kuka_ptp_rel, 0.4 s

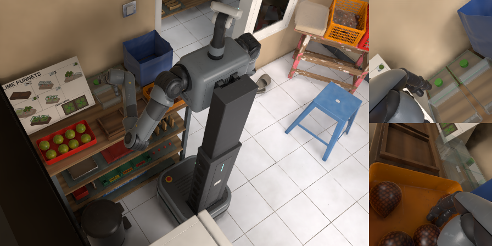R joints 9 29 -61 107 15 -58 12, 374 5 28, -10 -12 -99, 59 79 -15, 63, tips 16 7 124, 27 87 125, 6 87 124, -13 40 66. L joints -16 42 -8 128 21 -66 30, 464 317 189, 0 -1 -100, -100 -2 0, 96, tips 17 13 122, 29 -106 123, 6 -107 125, -18 -107 121. Torso joints 863. Base. Camera -754 814 1726, 43 -37 -82, -57 -82 7

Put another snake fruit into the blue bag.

R: GRIP(39.2)
R: SET_thumb({thumb_x 0.0, thumb_y 12.9, thumb_z 0.0})
R: SET_index({index_x -0.8, index_y -12.3, index_z 0.8})
R: SET_middle({middle_x 0.0, middle_y -13.4, middle_z 0.0})
